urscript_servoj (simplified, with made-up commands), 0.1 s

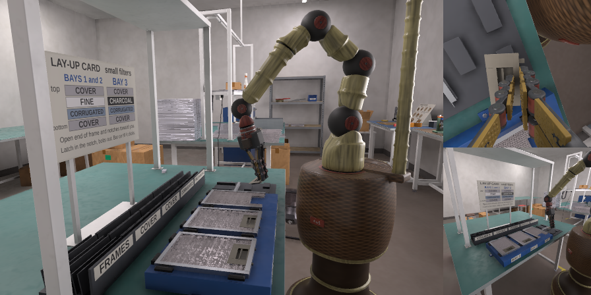R joints 37 -11 51 103 6 53 -59, 312 -188 838, -17 23 -96, -28 92 27, 7. Torso joints 114. Base. Camera 1150 582 1152, -63 -76 -17, -77 64 -2
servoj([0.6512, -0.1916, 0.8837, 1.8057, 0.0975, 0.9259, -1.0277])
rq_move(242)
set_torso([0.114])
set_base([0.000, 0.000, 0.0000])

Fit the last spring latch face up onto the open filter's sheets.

servoj([0.5368, -0.1479, 0.8602, 1.7487, 0.1227, 0.9449, -0.9648])
rq_move(255)
set_base([0.000, 0.000, -0.0001])
